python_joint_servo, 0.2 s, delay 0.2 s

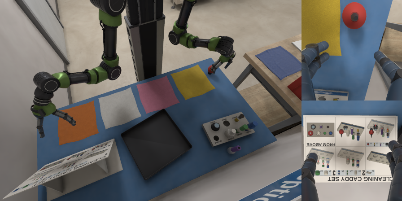R joints 64 12 116 9 -76 -145, 390 -656 1057, 55 0 -83, -8 100 -5, 126, tips 0 -75 146, 12 74 147, -12 74 147. L joints 21 -17 133 -36 -96 -123, 316 379 940, 0 0 -100, 4 100 0, 84, tips 0 51 146, 12 -50 147, -12 -50 147. Torso joints 675. Base. Camera 765 -294 1738, -44 15 -88, 37 93 -3
right.servo_j([1.114, 0.207, 2.032, 0.149, -1.330, -2.523])
right.gripper.move(0.126)
right.move_thumb(0.000, -0.075, 0.146)
right.move_index(0.012, 0.074, 0.147)
right.move_middle(-0.012, 0.074, 0.147)
left.servo_j([0.365, -0.304, 2.326, -0.635, -1.678, -2.155])
left.gripper.move(0.084)
left.move_thumb(0.000, 0.051, 0.146)
left.move_index(0.012, -0.050, 0.147)
left.move_middle(-0.012, -0.050, 0.147)
torso.move(0.675)
base.move(0.000, 0.000, 0.000)

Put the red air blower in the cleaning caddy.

left.servo_j([0.429, -0.405, 2.385, -0.613, -1.611, -2.180])
left.gripper.move(0.085)
left.move_thumb(0.000, 0.052, 0.146)
